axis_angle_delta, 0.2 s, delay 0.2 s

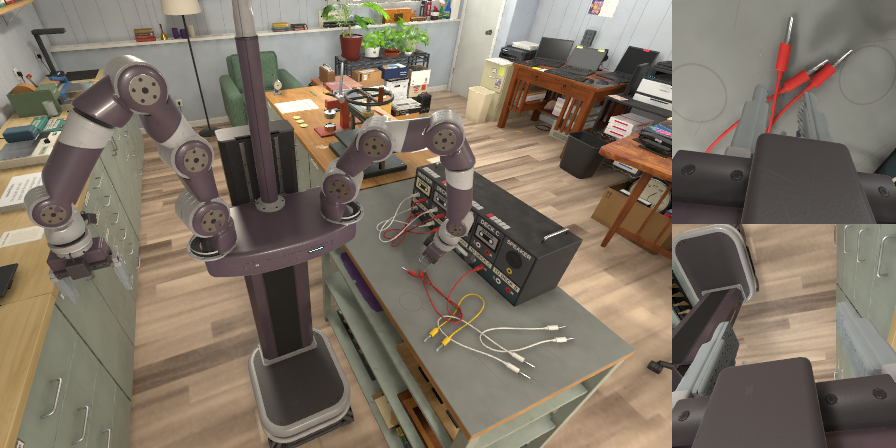R 150 -435 303, 0 0 -100, 0 -100 0, 94. L 190 436 79, -29 -12 -95, -40 92 1, 30. Base. Camera 831 -154 889, -73 30 -62, 39 92 0

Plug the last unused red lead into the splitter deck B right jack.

right position: 0.0 0.0 0.0
left position: -1.4 -0.7 -0.7; rotation: 0.00 -0.04 1.00 5.6
base: 0.0 0.0 0.0
